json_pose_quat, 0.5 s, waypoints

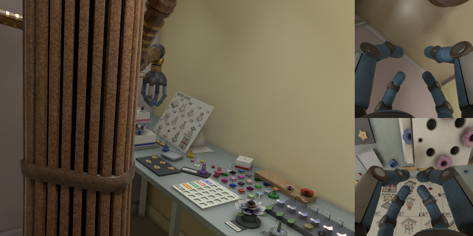R 711 -42 255, 1 1 -100, 100 -6 1, 27, tips 0 -25 179, 21 0 177, 0 22 178, -24 0 179. L 372 415 323, 0 0 -100, -71 -71 0, 60, tips 0 40 179, 40 0 179, 0 -40 179, -39 0 179. Base. Camera -1239 -504 709, 95 16 -25, 19 -98 10
{"right": {"position": [0.711, -0.042, 0.255], "rotation": [0.001, 0.728, 0.685, 0.004], "gripper": 0.027, "thumb": [0.000, -0.025, 0.179], "index": [0.021, 0.000, 0.177], "middle": [0.000, 0.022, 0.178], "ring": [-0.024, 0.000, 0.179]}, "left": {"position": [0.372, 0.415, 0.323], "rotation": [0.001, 0.923, -0.384, 0.001], "gripper": 0.060, "thumb": [0.000, 0.040, 0.179], "index": [0.040, 0.000, 0.179], "middle": [0.000, -0.040, 0.179], "ring": [-0.039, 0.000, 0.179]}, "base": [0.000, 0.000, 0.000]}

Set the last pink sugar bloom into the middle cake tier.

{"right": {"position": [0.629, -0.217, 0.217], "rotation": [0.000, 0.713, 0.702, 0.000], "gripper": 0.044, "thumb": [0.000, -0.032, 0.179], "index": [0.032, 0.000, 0.179], "middle": [0.000, 0.032, 0.179], "ring": [-0.032, 0.000, 0.178]}, "left": {"position": [0.372, 0.414, 0.323], "gripper": 0.061, "index": [0.039, 0.000, 0.179], "ring": [-0.040, 0.000, 0.179]}}
